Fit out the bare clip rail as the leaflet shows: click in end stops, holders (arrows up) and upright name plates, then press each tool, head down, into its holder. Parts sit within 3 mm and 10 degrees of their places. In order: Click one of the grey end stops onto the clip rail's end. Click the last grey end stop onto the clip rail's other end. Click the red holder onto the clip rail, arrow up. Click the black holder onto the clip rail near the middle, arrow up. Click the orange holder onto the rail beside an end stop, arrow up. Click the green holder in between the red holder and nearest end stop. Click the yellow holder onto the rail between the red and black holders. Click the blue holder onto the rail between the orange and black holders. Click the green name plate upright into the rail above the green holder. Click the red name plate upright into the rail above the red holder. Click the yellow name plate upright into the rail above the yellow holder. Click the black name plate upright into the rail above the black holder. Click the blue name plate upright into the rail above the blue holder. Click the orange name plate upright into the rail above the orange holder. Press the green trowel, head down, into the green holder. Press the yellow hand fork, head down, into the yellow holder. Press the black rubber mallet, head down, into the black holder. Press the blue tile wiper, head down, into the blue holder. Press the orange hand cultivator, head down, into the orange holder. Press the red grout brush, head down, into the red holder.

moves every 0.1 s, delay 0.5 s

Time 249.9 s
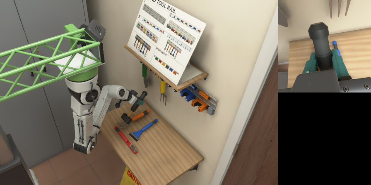C543 R504789539558569542559500419034e427785454

R530469481512500485500
R532469481512500485500
R534469483511500485500
R538471487511500485500
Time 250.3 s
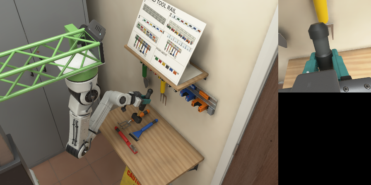C543 R515776530572547551558499419034e419783447

R539475493510500486500
R532484502507500491500
R521493508504500496500
R509498507
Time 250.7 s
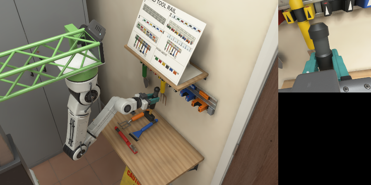C543 R527763522579521557558500419034e417781444

R503499502
R500499500
R500499500500500499500
hold
